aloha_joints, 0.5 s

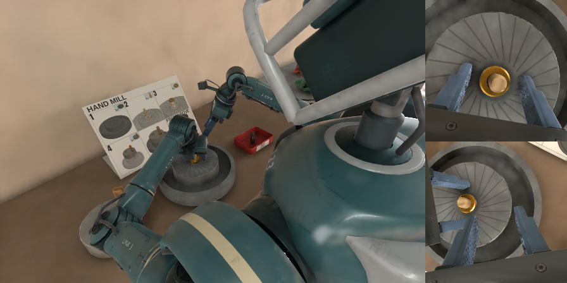R joints 58 33 -43 103 -116 91 5, 531 -112 185, 34 36 -87, 73 -69 -1, 44. L joints 60 13 -63 91 -130 83 22, 519 -39 101, 32 -30 -90, -69 -73 0, 58. Torso joints 378. Base. Camera -28 276 624, 65 -48 -59, -62 -78 -6
[1.042, 0.227, -1.097, 1.587, -2.275, 1.452, 0.377, 0.53, 1.005, 0.569, -0.758, 1.789, -2.030, 1.581, 0.083, 0.40, 0.378, 0.000, 0.000, 0.000]

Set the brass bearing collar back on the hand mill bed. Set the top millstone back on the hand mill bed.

[1.106, 0.255, -1.047, 1.652, -2.197, 1.537, 0.378, 0.53, 1.005, 0.569, -0.758, 1.789, -2.031, 1.581, 0.084, 0.40, 0.378, 0.000, 0.000, 0.000]
